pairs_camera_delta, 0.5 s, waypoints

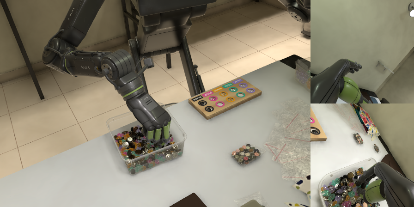R 2 98 797, 0 84 54, 80 32 -50, 0, tips 15 38 124, 24 53 125, 7 53 125, -10 40 63, -21 39 56. L 310 -242 599, -78 52 -36, -55 -29 78, 96, tips 15 12 123, 21 -106 124, 4 -106 125, -13 -107 122, -28 -104 102. Camera 602, -9 -78 -62

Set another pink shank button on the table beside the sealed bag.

R: position x=-3 y=-21 z=-16 rotation rx=-0.1 ry=+0.1 rz=+0.0 thumb thumb_x=+1 thumb_y=+6 thumb_z=-1 index index_x=-1 index_y=-5 index_z=-1 middle middle_x=+0 middle_y=-4 middle_z=-2 ring ring_x=+0 ring_y=+0 ring_z=-4 little little_x=+0 little_y=+0 little_z=-3 | L: position x=+0 y=-1 z=+0 rotation rx=-0.1 ry=+0.0 rz=+0.0
